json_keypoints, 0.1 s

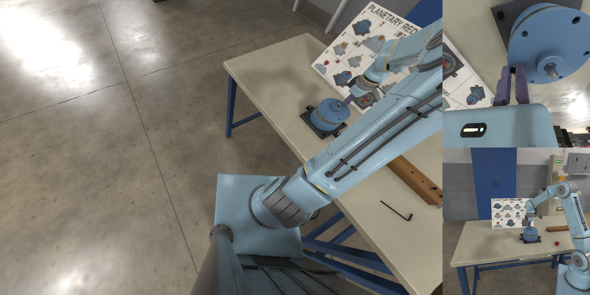R 463 -300 962, 0 0 -100, -50 87 0, 9. Camera 1 188 1429, 43 3 -90, 6 -100 0
{"arm": {"points": [462.8, -300.3, 1081.9, 470.1, -312.5, 961.9, 455.8, -287.6, 961.9]}}

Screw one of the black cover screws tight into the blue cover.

{"arm": {"points": [464.4, -300.7, 1080.9, 465.3, -309.5, 960.8, 464.5, -289.5, 961.0]}}
